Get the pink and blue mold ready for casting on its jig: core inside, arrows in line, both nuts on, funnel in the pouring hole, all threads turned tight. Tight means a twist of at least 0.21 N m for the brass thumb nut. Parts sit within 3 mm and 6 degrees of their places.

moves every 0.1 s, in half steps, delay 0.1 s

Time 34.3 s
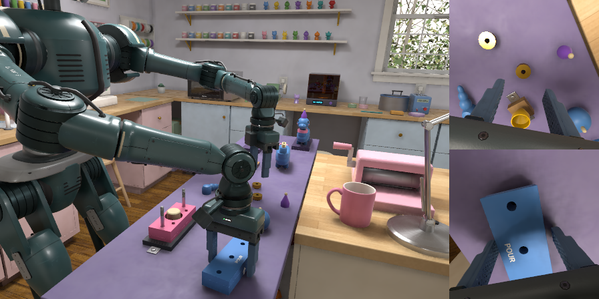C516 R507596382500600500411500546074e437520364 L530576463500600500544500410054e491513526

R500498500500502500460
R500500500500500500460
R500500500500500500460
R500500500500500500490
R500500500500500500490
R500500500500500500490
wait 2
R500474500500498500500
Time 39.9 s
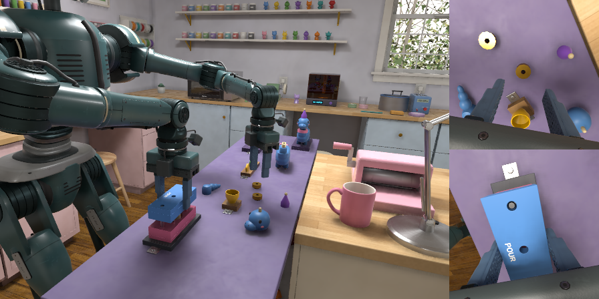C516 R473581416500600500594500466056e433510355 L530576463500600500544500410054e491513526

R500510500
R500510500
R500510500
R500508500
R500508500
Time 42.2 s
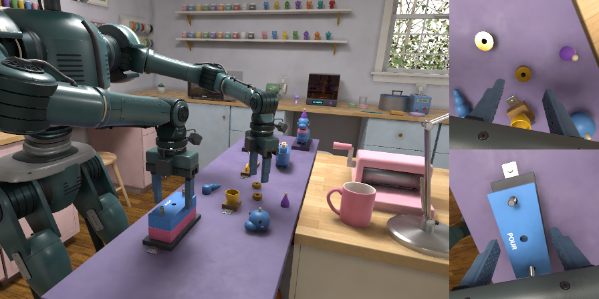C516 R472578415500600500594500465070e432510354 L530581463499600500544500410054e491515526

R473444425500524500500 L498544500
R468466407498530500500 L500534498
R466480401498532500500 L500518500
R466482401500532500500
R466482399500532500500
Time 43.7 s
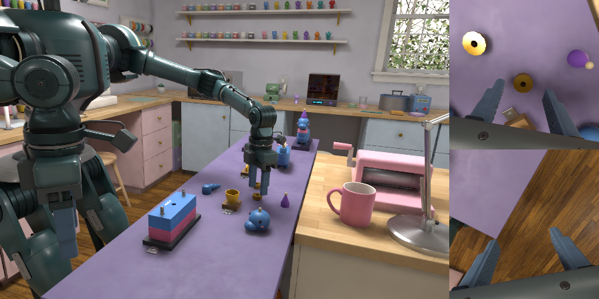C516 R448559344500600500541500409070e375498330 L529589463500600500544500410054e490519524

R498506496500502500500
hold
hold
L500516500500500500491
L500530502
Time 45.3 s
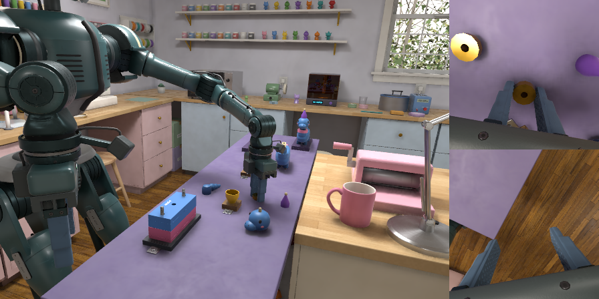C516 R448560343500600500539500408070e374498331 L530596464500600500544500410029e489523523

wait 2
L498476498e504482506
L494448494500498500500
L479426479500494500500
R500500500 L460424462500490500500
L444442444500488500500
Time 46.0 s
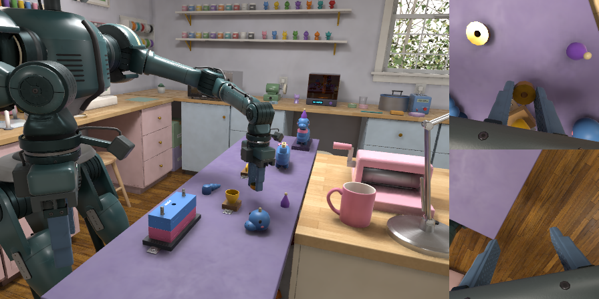C516 R448560343500600500539500408070e374498331 L526584460500600500547500412029e490518525

L429466433500484500500
L425476425500482500500e504494454
L423480425500482500500
L423482425500482500500
L423482425500482500500
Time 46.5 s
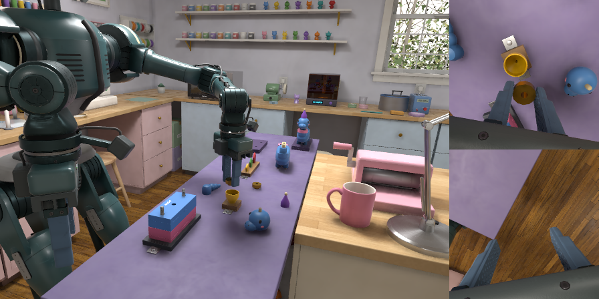C516 R448560343500600500539500408070e374498331 L507576441500600500560500420029e491515515

L423482425500482500500
L423482425500484500500e489498430
L423480427500484500500e487492430
L425480425498482500500
L427482427498482500500
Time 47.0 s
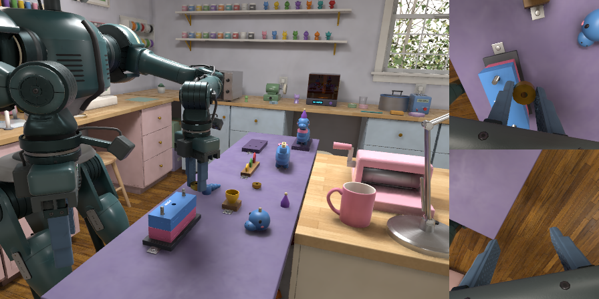C516 R448560343500600500539500408070e374498331 L486571420500600500572500431029e489516497

L431486433500484500500
L450498450500488500500
L471512471
L488512488498496500500
hold
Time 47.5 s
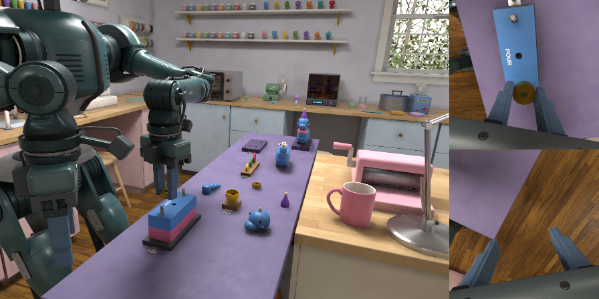C516 R448560343500600500539500408070e374498331 L473570407500600500579500439029e482516481

hold
hold
L500502500
L498504498
L498506496
L496506494
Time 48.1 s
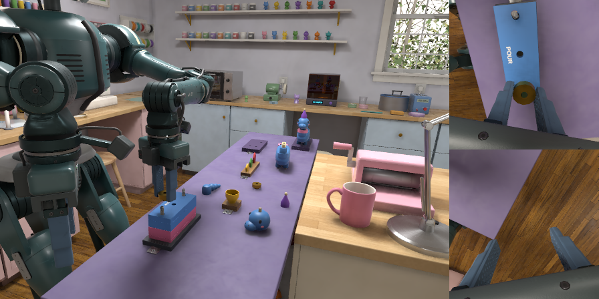C516 R448560343500600500539500408070e374498331 L472571407500600499580499440029e482517481

L496506492
L496506492
L494506494
L496506496
L498508498
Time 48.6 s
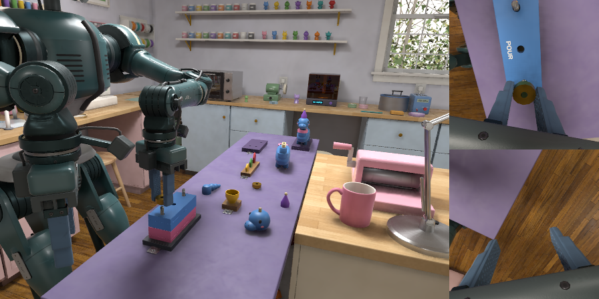C516 R448560343500600500539500408070e374498331 L471573405500600499580499439029e481518479

L500508500
L500510500
L500510500
L500510500
L500510500
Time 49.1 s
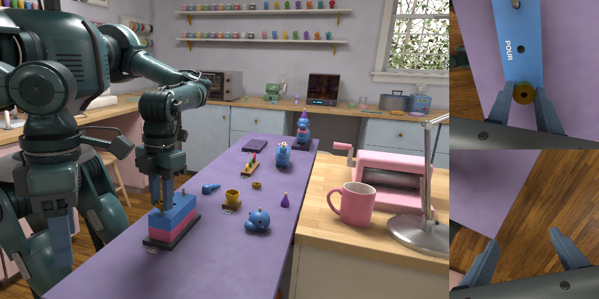C516 R448560343500600500539500408070e374498331 L471575405500600500580499440029e480519479

L500510500
L500508498
L500508498
hold
hold
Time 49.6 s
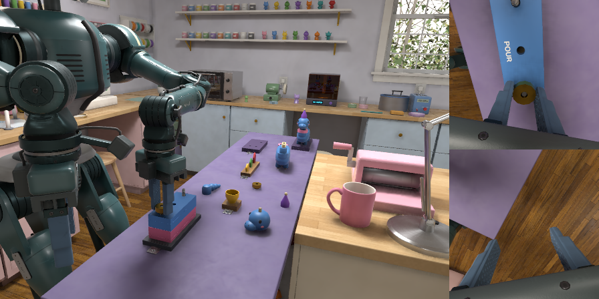C516 R448560343500600500539500408070e374498331 L471578405500600500580500440029e480521479

hold
L500502500500532500500e504490500
L500504500500566500500
L500504500500588500500
L500504500500602500500
L500504500500608500500e504484498
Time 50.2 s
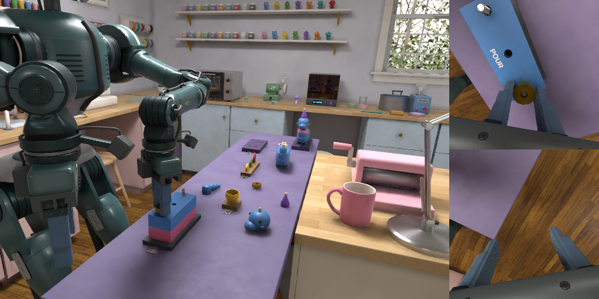C516 R448560343500600500539500408070e374498331 L471578405500600500549500413029e480519478

L500504500500610500500
L500504500500610498500
L500504500500610498500
L500504500502608500500e502486496
L500504500502608500500
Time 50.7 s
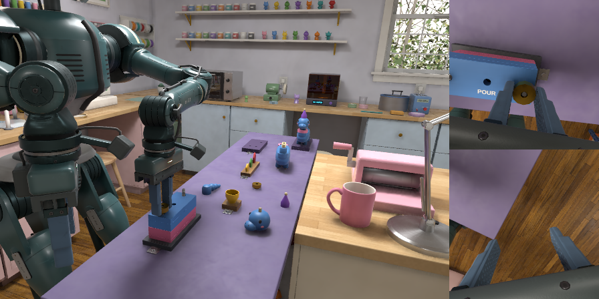C516 R448560343500600500539500408070e374498331 L471577405500600499443499418029e481514478

L500504500502610500500
L500504500502610500490
L500504500500610500500e502488498
L500504500500610498500
L500504500500608498500
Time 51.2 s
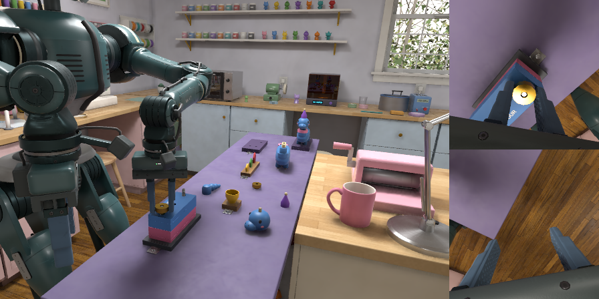C516 R448560343500600500539500408070e374498331 L471577405500600499400500495029e482512478

L500504500502608500500
L500504500502610500500
L500504500500610500500e500492494
L500504500500610500500
L500504500500610498500
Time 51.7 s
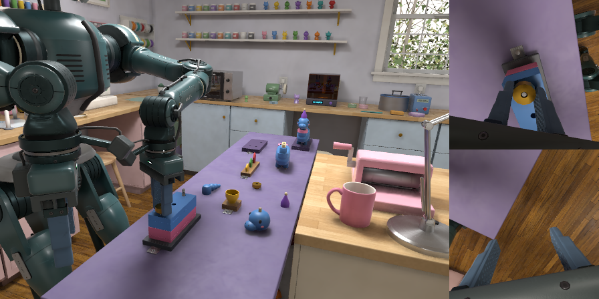C516 R448560343500600500539500408070e374498331 L471578404500600499443500582028e482510477

L500506500500610498500e500494496
L500506500502610500500
L498506500502608500500
L500506502500608500500
L500506502500610500500e502494502
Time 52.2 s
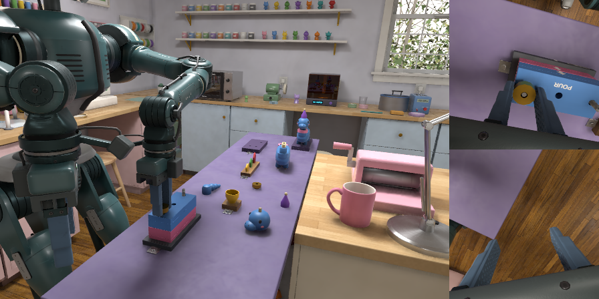C516 R448560343500600500539500408070e374498331 L471578404501600499549500587028e482509477

L500506502502608500500
L500506502502596500500
L500504502502578500500
L500504502502546500500
hold
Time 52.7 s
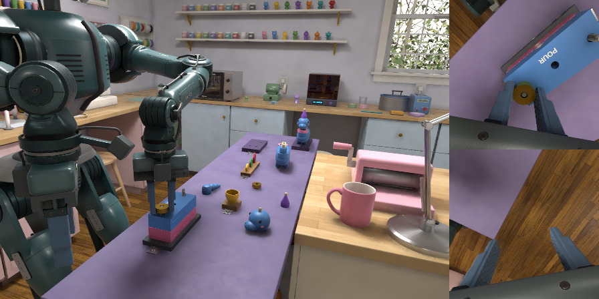C516 R448560343500600500539500408070e374498331 L471578404500600499597500525028e482508477

hold
L500504502500500500500
hold
L500506502500500500510
hold
L500504504502494500500
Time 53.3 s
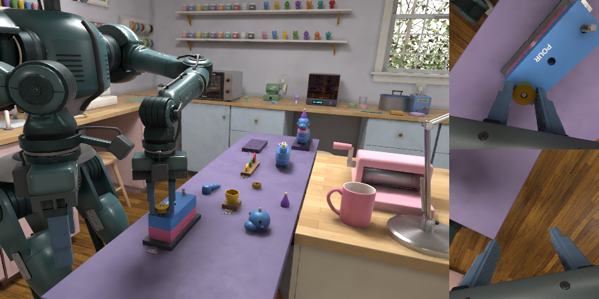C516 R448560343500600500539500408070e374498331 L471578405500600499599500517034e482508477

L500500502500468500500e500496498
L498498500500438500500
L500500500500412500500
L500500500500396500500e500502500
L500500500500392500500
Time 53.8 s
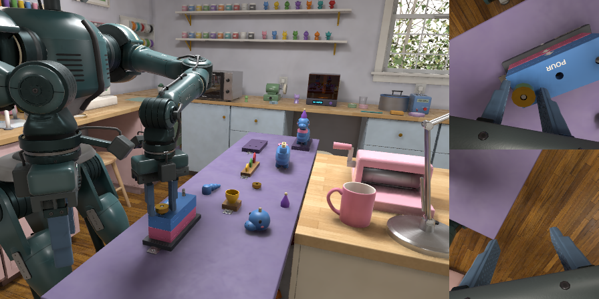C516 R448560343500600500539500408070e374498331 L471578405500600500577500564038e482508477

L500500500498390500500
L500500500498390500500
L500500500500390500500e500500502
R500500500 L500500500500390500500
L500500498500390500500
